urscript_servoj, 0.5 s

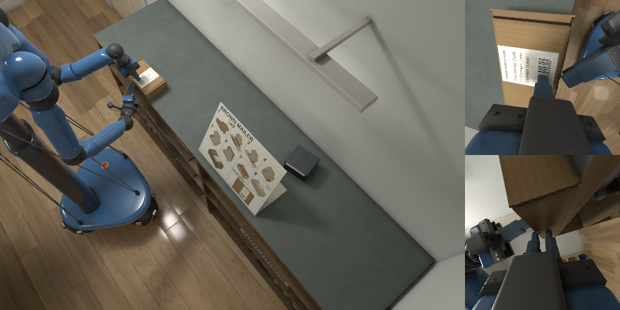R joints -21 -15 83 114 -34 -25, 429 38 50, 62 78 -9, -14 0 -99, 15. L joints -23 5 104 -2 -97 -68, 478 59 73, 21 -5 -98, -98 0 -21, 0. Torso joints 786. Base. Camera 144 -1208 1574, 26 37 -89, 79 -62 -2
servoj([-0.3592, -0.2582, 1.4572, 1.9853, -0.5979, -0.4377]) # right
rq_move(214) # right
servoj([-0.3935, 0.0856, 1.8186, -0.0387, -1.6883, -1.1914]) # left
rq_move(255) # left
set_torso([0.786])
set_base([0.000, 0.000, 0.0000])

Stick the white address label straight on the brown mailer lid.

servoj([-0.3379, -0.2801, 1.5037, 1.9029, -0.5944, -0.3594]) # right
servoj([-0.3989, 0.0585, 1.8666, -0.0335, -1.7236, -1.1620]) # left
rq_move(254) # left
set_base([0.000, 0.000, 0.0001])
